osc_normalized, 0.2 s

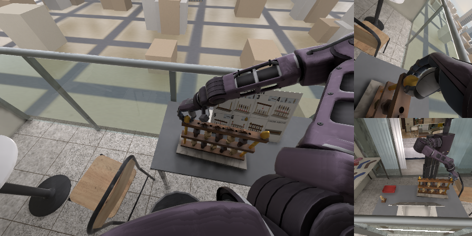R 412 -139 279, -6 -7 -100, 68 73 -9, 21, tips 11 23 104, 20 54 105, 5 57 105, -8 35 48, -18 34 43. Base. Head -15 54. Camera 120 -21 722, 56 -15 -81, -25 -97 0

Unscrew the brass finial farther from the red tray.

[0.006, -0.004, 0.002, 0.005, -0.005, 0.400, 0.88, 0.017, 0.095, -0.048, -0.012, -0.050, -0.020, 0.000, -0.048, -0.024, 0.001, 0.005, -0.006, -0.002, 0.006, 0.001, 0.000, 0.000, 0.000, 0.000, 0.000]
